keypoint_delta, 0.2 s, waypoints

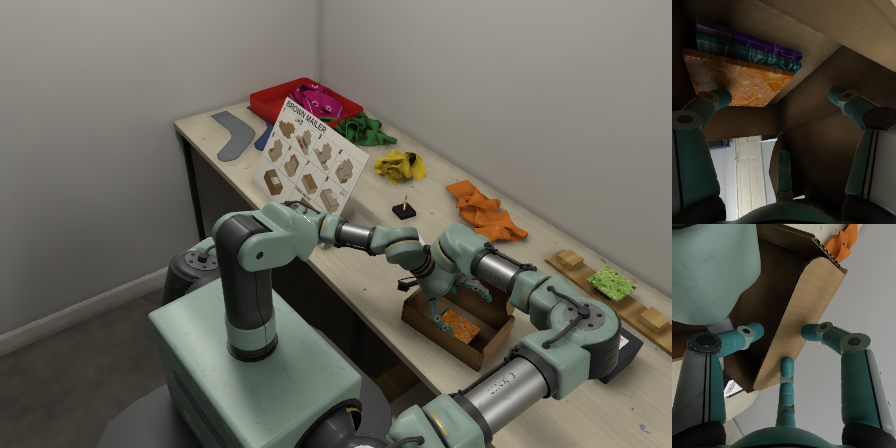R 355 788 847, 47 66 59, 55 -74 39, 47, tips 0 -34 145, 27 15 145, -23 18 144. L 328 913 823, 68 73 -5, -14 20 97, 116, tips 0 63 147, 56 -40 145, -58 -32 146. Base. Camera 984, 2 63 77, 100 -3 0

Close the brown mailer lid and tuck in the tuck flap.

R498497498489516487512492502t500495502i507504502m484503504 L498512496496501520500501488t500500500i532502491m503501500 B500500500
